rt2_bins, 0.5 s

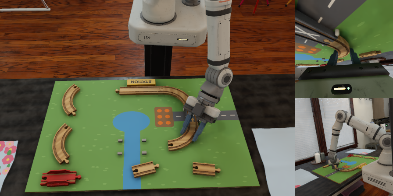R 625 142 26, 57 -36 -74, 54 84 0, 38. Camera 1204 45 828, -68 -6 -74, -8 100 0

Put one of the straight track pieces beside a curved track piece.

0 128 128 131 128 128 127 132
